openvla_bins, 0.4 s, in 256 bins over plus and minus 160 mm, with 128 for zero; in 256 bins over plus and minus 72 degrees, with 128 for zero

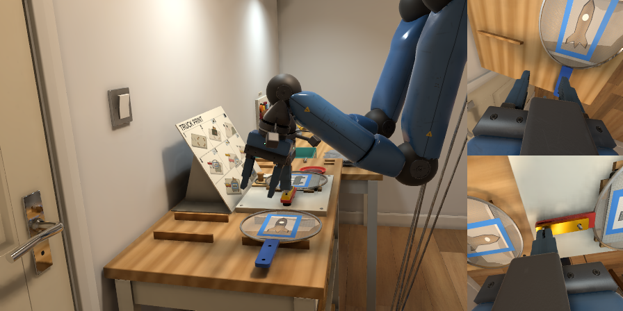R 149 84 1195, 6 97 23, 28 -24 93, 3. L 56 72 954, -23 94 25, 93 29 -22, 54. Base. Camera 443, -6 -97 -23

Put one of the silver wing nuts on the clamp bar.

128 131 128 128 128 128 116 128 128 128 128 128 128 145 128 128 128
